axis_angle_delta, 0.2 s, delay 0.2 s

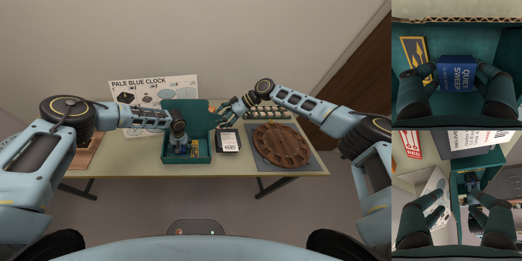R 558 -112 1000, -1 70 -72, -99 8 9, 47, tips 19 -31 131, 19 32 131, -19 31 130, -19 -32 131. L 487 79 848, -1 0 -100, -1 100 0, 53, tips 19 34 131, 19 -35 131, -19 -35 131, -19 35 131. Base. Head 0 52. Camera 131 -1 1462, 61 0 -79, 0 -100 0

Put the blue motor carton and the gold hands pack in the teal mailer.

right position: 0.6 1.3 -2.0; rotation: 0.46 -0.69 0.55 8.4; gripper: 4.7; thumb: 0.0 0.0 0.0; index: 0.0 0.0 0.0; middle: 0.0 0.0 0.0; ring: 0.0 0.0 0.0
left position: -0.1 0.0 -0.6; rotation: -0.40 -0.91 -0.06 0.2; gripper: 3.8; thumb: 0.0 -0.4 -0.1; index: 0.0 0.7 -0.1; middle: 0.0 0.7 -0.1; ring: 0.0 -0.7 -0.1
base: 0.0 0.0 0.0
head: 0.0 -0.1
